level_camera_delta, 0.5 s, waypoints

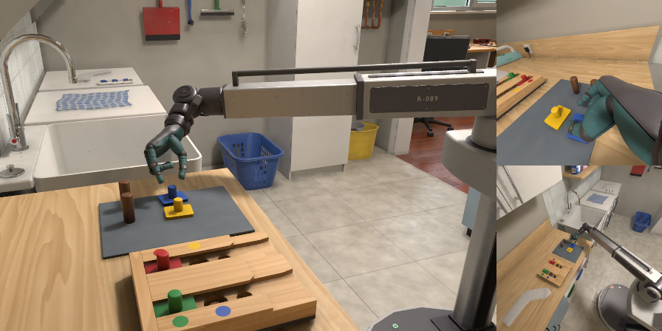R -177 392 899, 35 69 -64, -87 -1 -49, 17, tips 15 22 122, 15 72 123, 6 36 87, -8 31 78, -18 32 71. Base. Camera 1339, 0 38 93, 100 0 0

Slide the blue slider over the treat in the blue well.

R500527503500500500501t500500500i500500500m500500500r500500500l500500501 B500500500
